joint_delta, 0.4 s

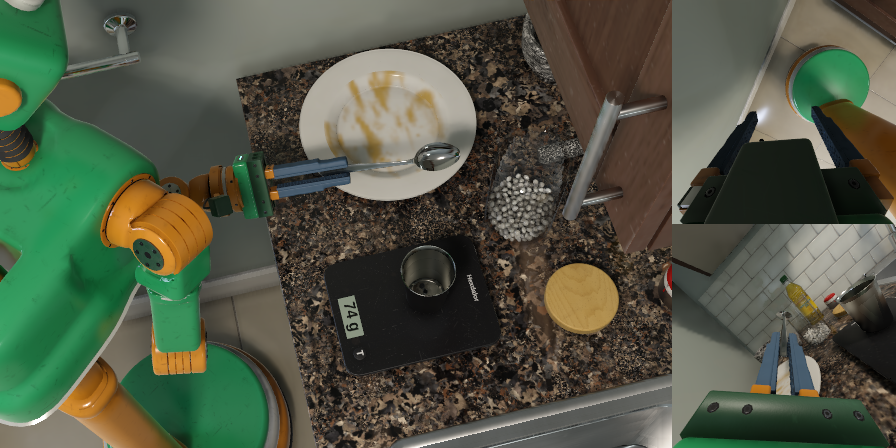R joints -23 6 -38 126 75 86 124, 304 -250 1057, 61 -78 10, -49 -47 -74, 12. L joints -17 5 -11 36 0 -13 0, 87 189 575, 9 0 -100, -21 -98 -2, 80. Torso joints 858. Camera -172 -614 2149, 34 27 -90, 53 -85 -6

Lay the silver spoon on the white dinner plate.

R495520522538635400283488 L500500500499500500500500
